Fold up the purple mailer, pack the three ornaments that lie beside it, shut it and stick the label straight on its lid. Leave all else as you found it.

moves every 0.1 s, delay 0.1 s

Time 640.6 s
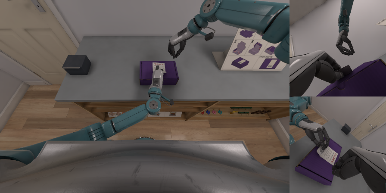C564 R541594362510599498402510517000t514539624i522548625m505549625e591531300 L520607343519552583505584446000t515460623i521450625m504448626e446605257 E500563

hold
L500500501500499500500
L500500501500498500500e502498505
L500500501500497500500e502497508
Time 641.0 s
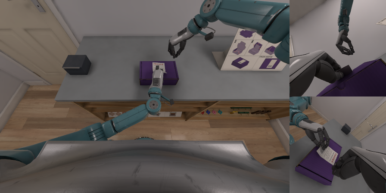C564 R541594362510599498402510517000t514539624i522548625m505549625e591531300 L520607343518552583505584446000t515460623i521450625m504448626e446605257 E500563

L501500501500497500500e502497508
hold
hold
L500500500
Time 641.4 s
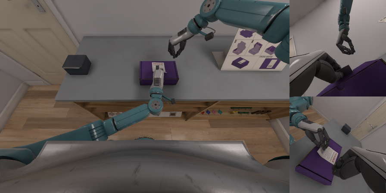C564 R541594362510599498402510517000t514539624i522548625m505549625e591531300 L520607343515552584507584446000t515460623i521450625m504448626e447603260 E500563

hold
hold
R484507499
R468513498
R460515497
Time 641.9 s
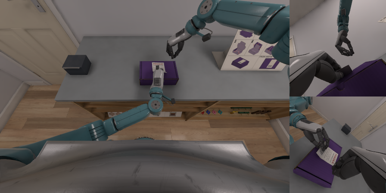C564 R536596361510599498402510517000t514539624i522548625m505549625e590531300 L520607343516552584507584446000t515460623i521450625m504448626e447603260 E500563

R462514497e478504508
R468516497e480504506
R476516497501500500500
R487516496
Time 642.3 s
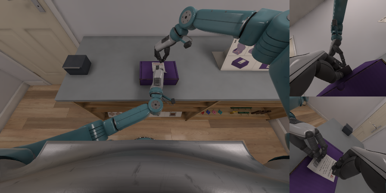C564 R522603360510599498402511517000t514539624i522548625m505549625e581534304 L520607343515552584507584446000t515460623i521450625m504448626e447603260 E500563

R495514495
R499513496
R500511497
R500509499
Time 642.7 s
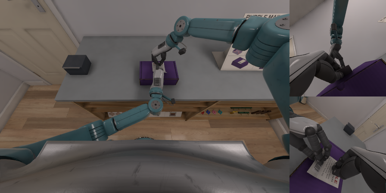C564 R519609359511599498402511517000t514539624i522548625m505549625e579537304 L520607343516552584507584446000t515460623i521450625m504448626e447603260 E500563

R501509499
R501511500
R502512500t502514494i499497497m500497498
R502512499t504525489i498490494m500494497
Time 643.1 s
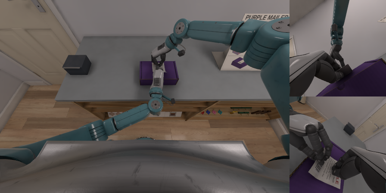C563 R519610359510600499402510517000t514538624i522546624m505548624e579538305 L520607344515552584507584446000t515460624i521450625m504448625e447604260 E500563

Rt505530485i498486491m500492495
Ri498486493
Ri499486493m501493496
Rt507527487m502494497
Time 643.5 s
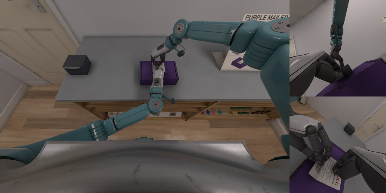C563 R519610359510600499402510517000t512542622i520545623m503547623e579539305 L520607344515552584507584446000t515461624i521450625m504448625e447603260 E500563

Lt500496499i500503499m500501500
Ri498486493 L501498501t500499500i500499500m500499500
L500497501t500501500
Ri498486492 L500497501t500501500i500498500m500498500
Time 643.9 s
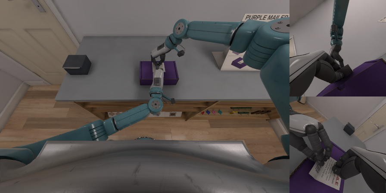C563 R519610359510600499402510517000t512543622i521545623m503547623e579539305 L520607344515552584507584446000t514462624i521449625m504448625e447603260 E500563

L500498501t501501499i500497500m500497500
L500498502t501501499i500497500m500496500
L500498502t501508499i500489500m500490500
L500498502t501513499i500486500m500487500
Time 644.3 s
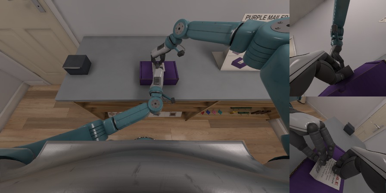C563 R519610359510600499402510517000t512543622i521545623m503547623e579539305 L520606344516552584507584446006t515466624i521446625m504444625e447603261 E500563

L500498501t501513499m500490500
Lt501510500
L501499498
L501500495
